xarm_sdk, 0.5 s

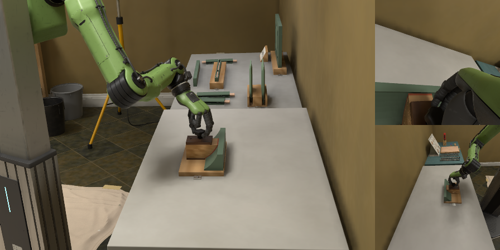R 291 -433 105, 0 0 -100, -18 -98 0, 31, tips 15 23 125, 24 70 125, 6 69 125, -10 42 56. Base. Camera -1076 -1287 771, 78 51 -37, 53 -84 -5
arm.set_servo_cartesian([290.5, -433.0, 104.8, -179.9, 0.0, -10.1])
arm.set_gripper_position(278)
arm.move_thumb(14.6, 23.1, 124.7)
arm.move_index(23.9, 69.8, 125.2)
arm.move_middle(6.3, 69.3, 125.0)
arm.move_ring(-9.9, 42.2, 55.7)
base.move(0.0, 0.0, 0.0)

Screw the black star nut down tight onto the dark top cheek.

arm.set_servo_cartesian([290.4, -434.7, 104.4, -181.2, 0.1, 48.2])
arm.set_gripper_position(312)
arm.move_thumb(14.8, 21.5, 124.7)
arm.move_index(23.9, 72.1, 125.2)
arm.move_middle(6.3, 72.0, 125.1)
arm.move_ring(-9.9, 42.6, 55.7)
